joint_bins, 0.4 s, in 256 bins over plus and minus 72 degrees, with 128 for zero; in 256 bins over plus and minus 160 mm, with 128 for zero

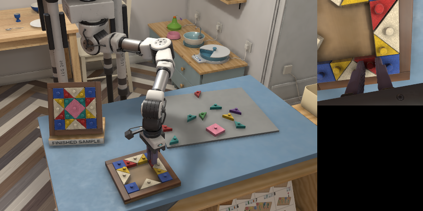R joints -42 97 101 78 81 81 49, 842 41 38, -1 1 -100, -99 -12 1, 20. Torso joints 676. Base. Camera 1786 -343 936, -77 33 -54, 39 92 1

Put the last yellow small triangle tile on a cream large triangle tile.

125 131 125 130 125 131 129 46 128 128 128 128
